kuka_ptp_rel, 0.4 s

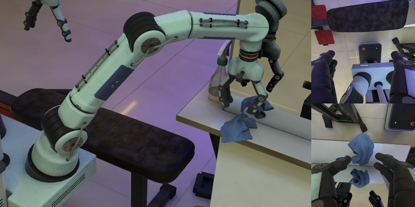R joints 27 16 -10 74 -41 93 -153, 471 -637 1101, 1 -1 -100, 0 100 0, 66, tips 0 -45 177, 15 43 178, -15 44 178. L joints -41 5 -11 105 -46 96 95, 420 130 1171, 0 0 -100, 0 -100 0, 152, tips 0 92 177, 15 -91 178, -15 -91 178. Torso joints 477. Camera -928 -1063 2059, 73 39 -56, 50 -87 5

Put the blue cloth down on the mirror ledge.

R: PTP_REL {A1 -0.09, A2 -5.56, A3 -0.72, A4 -0.20, A5 -3.57, A6 7.09, A7 -5.33}
R: GRIP(66.1)
L: PTP_REL {A1 0.02, A2 0.05, A3 -0.01, A4 -0.05, A5 0.01, A6 0.01, A7 -0.03}
